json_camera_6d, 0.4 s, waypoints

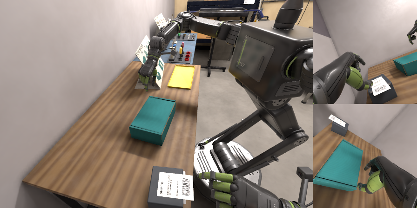R -33 -92 782, 1 81 58, -52 50 -69, 30, tips 15 16 124, 15 77 125, 6 44 74, -10 40 66, -21 39 59. L 140 205 380, -61 22 76, 69 62 38, 38, tips 15 -11 124, 15 -83 125, 6 -43 74, -10 -40 66, -21 -39 59. Base. Camera 592, -5 -77 -63
{"right": {"position": [-0.033, -0.092, 0.782], "rotation": [0.852, 0.295, -0.432, -0.523, 0.500, -0.690], "gripper": 0.030, "thumb": [0.015, 0.016, 0.124], "index": [0.015, 0.077, 0.125], "middle": [0.006, 0.044, 0.074], "ring": [-0.010, 0.040, 0.066], "little": [-0.021, 0.039, 0.059]}, "left": {"position": [0.140, 0.205, 0.380], "rotation": [0.391, -0.757, 0.524, 0.691, 0.617, 0.376], "gripper": 0.038, "thumb": [0.015, -0.011, 0.124], "index": [0.015, -0.083, 0.125], "middle": [0.006, -0.043, 0.074], "ring": [-0.010, -0.040, 0.066], "little": [-0.021, -0.039, 0.059]}, "base": [0.000, 0.000, 0.000]}

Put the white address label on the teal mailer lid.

{"right": {"position": [-0.034, -0.090, 0.779], "rotation": [0.852, 0.296, -0.431, -0.523, 0.503, -0.689], "gripper": 0.030, "thumb": [0.015, 0.016, 0.124], "index": [0.015, 0.077, 0.125], "middle": [0.006, 0.044, 0.073], "ring": [-0.010, 0.040, 0.066], "little": [-0.021, 0.039, 0.059]}, "left": {"position": [0.139, 0.208, 0.378], "rotation": [0.391, -0.759, 0.521, 0.692, 0.616, 0.377], "gripper": 0.038, "thumb": [0.015, -0.011, 0.124], "index": [0.015, -0.083, 0.125], "middle": [0.006, -0.043, 0.074], "ring": [-0.010, -0.041, 0.067], "little": [-0.021, -0.039, 0.059]}, "base": [-0.001, -0.009, 0.021]}
